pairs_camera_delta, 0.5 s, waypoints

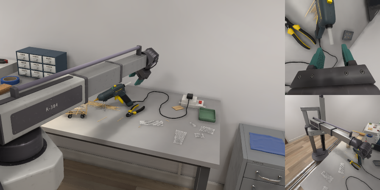R -41 -89 1534, -46 61 65, -52 -77 36, 50. Base. Camera 694, 7 -92 -39

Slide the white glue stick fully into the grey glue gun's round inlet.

position x=+71 y=-34 z=+17 rotation rx=+14.1 ry=-7.5 rz=+4.4 | base forward=+0 left=+0 turn_left=+0.0
